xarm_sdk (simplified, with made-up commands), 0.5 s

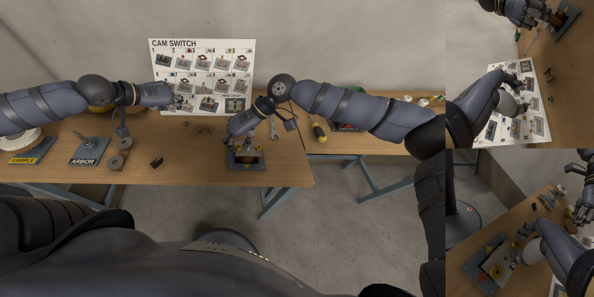R 437 38 947, 0 0 -100, -49 87 0, 29, tips 16 25 124, 23 68 126, 7 69 125, -10 40 66, -22 39 59. L 498 299 1013, 57 10 -82, -40 90 -16, 29, tips 15 -24 125, 24 -68 125, 7 -69 125, -10 -40 66, -21 -39 59. Head 14 56. Camera 119 17 1395, 54 13 -83, 24 -97 0
right.set_servo_cartesian([437.1, 37.9, 947.3, -179.9, -0.2, -150.6])
right.set_gripper_position(254)
right.move_thumb(15.6, 25.2, 124.4)
right.move_index(23.3, 68.4, 125.5)
right.move_middle(6.7, 69.2, 125.5)
right.move_ring(-10.0, 40.1, 65.8)
right.move_little(-21.6, 39.0, 59.2)
left.set_servo_cartesian([497.9, 299.2, 1012.8, -168.7, 33.4, -149.8])
left.set_gripper_position(259)
left.move_thumb(14.9, -24.3, 124.5)
left.move_index(24.1, -68.4, 125.3)
left.move_middle(6.7, -68.6, 125.2)
left.move_ring(-10.3, -39.7, 65.6)
left.move_little(-21.1, -38.6, 59.1)
head.move(13.9, 56.0)

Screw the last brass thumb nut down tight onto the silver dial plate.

right.set_servo_cartesian([436.3, 41.3, 947.2, -179.9, -0.1, -88.4])
right.set_gripper_position(258)
right.move_thumb(15.3, 24.5, 124.5)
right.move_index(23.4, 68.1, 125.5)
right.move_middle(6.8, 69.3, 125.4)
right.move_ring(-10.1, 40.0, 65.6)
right.move_little(-21.5, 39.9, 58.9)
left.set_servo_cartesian([498.2, 299.5, 1012.2, -168.7, 33.4, -149.8])
left.move_thumb(14.6, -23.8, 124.6)
left.move_index(23.5, -69.2, 125.7)
left.move_middle(6.7, -68.9, 125.9)
left.move_ring(-10.4, -39.8, 65.6)
left.move_little(-20.7, -38.6, 58.8)
head.move(13.8, 56.0)
